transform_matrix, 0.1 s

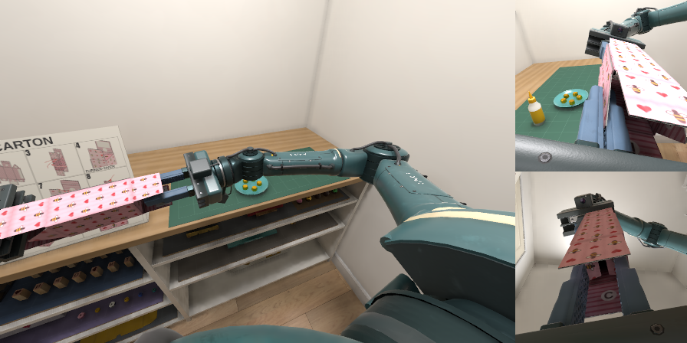R 413 26 1029, 0 100 1, -93 1 -37, 27. L 440 142 1028, 0 -100 -1, -94 1 -34, 0. Base. Camera 107 -40 1250, 72 -38 -59, -47 -89 0
right matrix: 0.365 -0.931 0.005 0.413 0.007 0.008 1.000 0.026 -0.931 -0.365 0.010 1.029; gripper: 0.027
left matrix: -0.345 -0.939 -0.004 0.440 -0.006 0.007 -1.000 0.142 0.939 -0.345 -0.008 1.028; gripper: 0.000
base: 0.000 0.000 0.000

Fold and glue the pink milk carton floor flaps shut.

right matrix: 0.281 -0.960 0.014 0.412 0.003 0.016 1.000 -0.016 -0.960 -0.280 0.007 1.029; gripper: 0.067
left matrix: -0.345 -0.939 -0.004 0.440 -0.007 0.006 -1.000 0.141 0.939 -0.345 -0.009 1.028
